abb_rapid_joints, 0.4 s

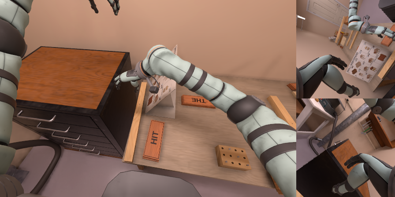R joints 75 19 -50 90 93 -72 2, 460 150 1014, 15 20 -97, -2 98 20, 62, tips 13 3 105, 17 77 106, 3 77 105. L joints 101 52 -44 44 142 -114 -39, 634 240 1241, 38 0 -93, 2 100 1, 63, tips 13 -1 105, 18 -77 106, 4 -77 106. Torso joints 249. Base. Head 8 44. Camera 136 13 1369, 62 10 -78, 13 -99 -2
T_ROB_R: MoveAbsJ [75.0,18.5,-49.6,90.0,92.9,-71.8,1.9], vmax, fine, tool0;
T_ROB_R: g_MoveTo 61.8;
T_ROB_R: Set_thumb [12.9,2.9,104.8];
T_ROB_R: Set_index [17.4,77.2,105.7];
T_ROB_R: Set_middle [3.2,77.3,105.3];
T_ROB_L: MoveAbsJ [101.0,51.6,-43.9,43.7,142.3,-113.7,-38.9], vmax, fine, tool0;
T_ROB_L: g_MoveTo 63.5;
T_ROB_L: Set_thumb [12.9,-1.2,104.6];
T_ROB_L: Set_index [17.8,-77.1,105.8];
T_ROB_L: Set_middle [3.7,-77.3,105.6];
Set_torso [249.4];
Set_base [0.0,0.0,0.0];
Set_head [7.8,44.4];

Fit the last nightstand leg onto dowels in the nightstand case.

T_ROB_R: MoveAbsJ [66.7,17.9,-56.2,90.5,77.2,-66.8,-2.6], vmax, fine, tool0;
T_ROB_R: g_MoveTo 64.3;
T_ROB_R: Set_thumb [13.0,0.7,104.5];
T_ROB_R: Set_index [17.3,78.0,105.5];
T_ROB_R: Set_middle [3.2,77.9,105.3];
T_ROB_L: g_MoveTo 63.9;
T_ROB_L: Set_thumb [12.9,-1.3,104.6];
T_ROB_L: Set_index [17.7,-77.3,105.8];
T_ROB_L: Set_middle [3.7,-77.6,105.6];
Set_base [0.0,0.1,0.0];
